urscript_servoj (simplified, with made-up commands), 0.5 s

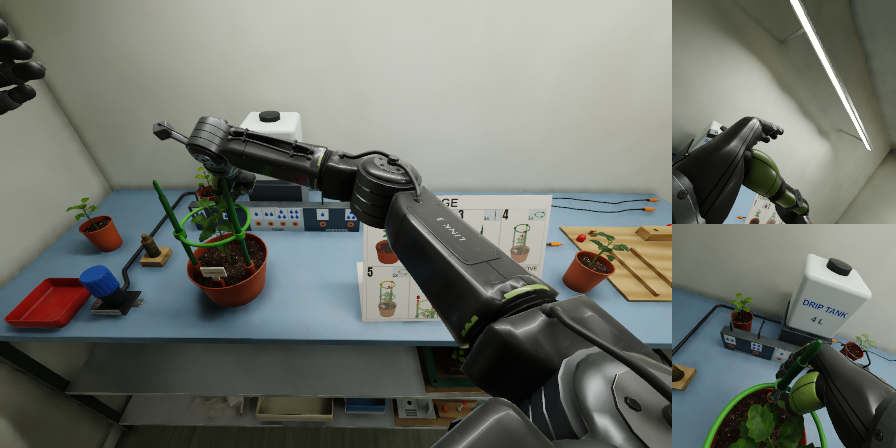R joints 89 14 -81 59 53 -79 94, 693 -81 1049, 15 30 -94, 76 -65 -9, 15, tips 16 30 125, 21 60 125, 5 61 125, -10 40 66, -22 39 60. L joints 53 17 2 117 92 -66 66, 400 76 1380, -33 -94 7, -90 29 -34, 96, tips 15 12 123, 21 -106 124, 4 -106 125, -13 -107 122, -28 -104 102. Torso joints 447. Base. Head -30 40. Camera 98 -42 1425, 66 -38 -64, -50 -87 0
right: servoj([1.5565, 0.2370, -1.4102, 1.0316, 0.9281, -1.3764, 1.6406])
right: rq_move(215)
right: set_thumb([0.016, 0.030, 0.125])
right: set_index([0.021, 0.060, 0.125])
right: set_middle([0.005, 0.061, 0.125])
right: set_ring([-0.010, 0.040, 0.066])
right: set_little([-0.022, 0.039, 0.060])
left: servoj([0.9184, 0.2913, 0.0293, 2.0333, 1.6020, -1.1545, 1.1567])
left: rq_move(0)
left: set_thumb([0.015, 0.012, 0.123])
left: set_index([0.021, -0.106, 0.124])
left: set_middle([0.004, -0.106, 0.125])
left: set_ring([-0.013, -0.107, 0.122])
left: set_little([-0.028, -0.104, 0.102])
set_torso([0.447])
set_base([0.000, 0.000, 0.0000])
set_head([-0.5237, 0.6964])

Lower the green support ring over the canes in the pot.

right: rq_move(169)
right: set_thumb([0.013, 0.022, 0.124])
right: set_index([0.021, 0.068, 0.125])
right: set_middle([0.004, 0.068, 0.125])
right: set_little([-0.021, 0.039, 0.059])
left: servoj([0.9186, 0.2916, 0.0296, 2.0352, 1.6018, -1.1544, 1.1584])
set_base([0.000, 0.000, 0.0002])
